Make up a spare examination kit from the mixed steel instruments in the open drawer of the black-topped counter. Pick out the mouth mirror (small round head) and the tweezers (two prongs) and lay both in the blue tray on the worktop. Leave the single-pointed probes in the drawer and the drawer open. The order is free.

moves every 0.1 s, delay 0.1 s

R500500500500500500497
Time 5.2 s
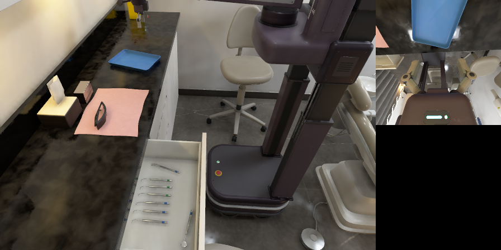C543 R443609554500600500507500600070e467560546

R501500493
R504500482500501501489
R506500470501502504500
R508499459501503508485
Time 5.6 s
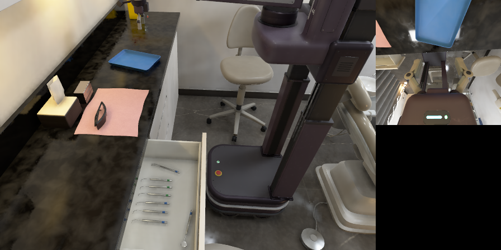C543 R444609549498600500508500600059e468560543

R509498454501503512500
R509496453501503516483
R508494455500503518500
R506492458499503519485
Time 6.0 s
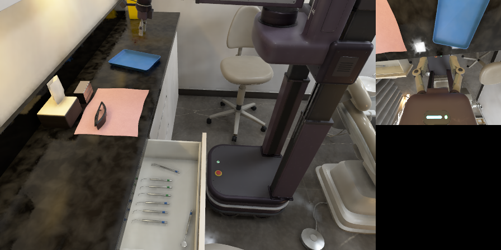C543 R448608529479598503512500599039e481560526

R500490461498502519500
R492488463497501519493
R484485462496501519500
R478483460496501519500
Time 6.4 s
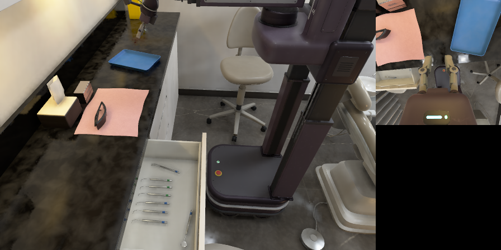C543 R447604512453588501514506599026e494560512

R477482456496501519500
R479481453495501518500
R485481451495501516500
R490482450496501514500
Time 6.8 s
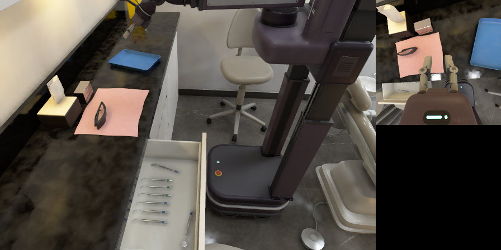C543 R438596492431573497513516598026e496560498

R497485448496502512500
R503488447497502509500
R510493448497501505500
R516497449497501502500
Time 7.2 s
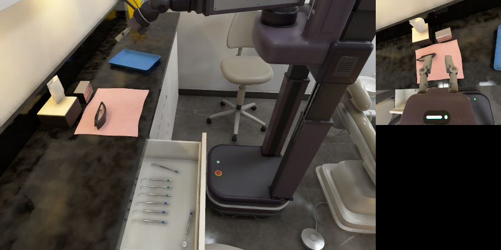C543 R438590469421561496513523596026e500560481

R520499450498501501500
R523500451498502500500
R525500452497502500500
R527500454497501500500
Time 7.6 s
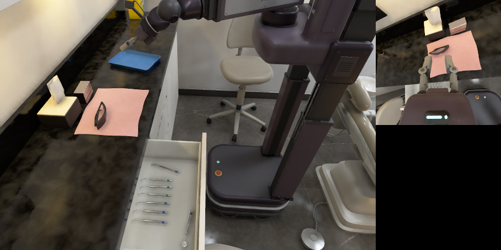C543 R447590447420560496515526595026e507560463

R530501455497501499500
R532501457496501499500
R531500460494501499500
R528500463494500499500
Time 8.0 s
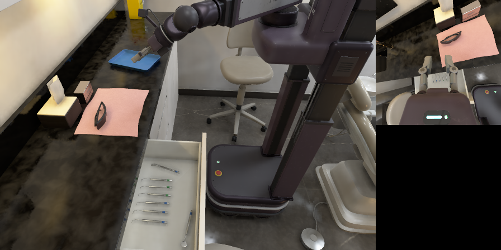C543 R461590428420560495517532593026e518560448

R523500468494499499500
R517501476495499499500
R510501485496500499500
hold
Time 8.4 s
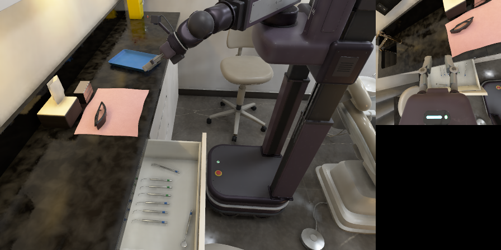C543 R470590415421560490518539590026e526560439

hold
hold
R500500500
hold
R500502500
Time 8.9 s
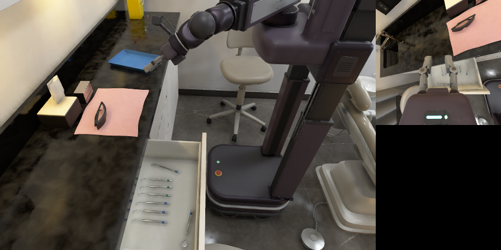C543 R471590414421560489518540590026e527560438

R500505501
R500508501e500508501
R500512500e500512500
R500515500e500515500
